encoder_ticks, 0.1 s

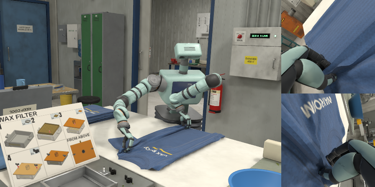R joints 49 60 -22 62 87 -55 -32, 670 -481 815, 28 -30 -91, 81 58 6, 3, tips 13 33 103, 18 49 105, 4 48 105. L joints 118 4 -101 114 -137 116 -46, 314 -42 813, 1 1 -100, -77 -64 -1, 1, tips 14 -35 103, 18 -48 104, 4 -49 104. Torso joints 175. Base. Camera 2020 -615 1386, -97 15 -19, 15 99 3
2602,2730,1799,2752,3036,1427,1679,3,13,33,103,18,49,105,4,48,105,3389,2097,896,3341,494,3372,1528,1,14,-35,103,18,-48,104,4,-49,104,175,0,0,2048

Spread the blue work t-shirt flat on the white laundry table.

2606,2731,1801,2758,3034,1430,1685,0,14,46,98,17,39,101,4,44,103,3400,2109,899,3351,499,3377,1529,0,15,-45,99,17,-41,101,4,-46,103,175,0,0,2048
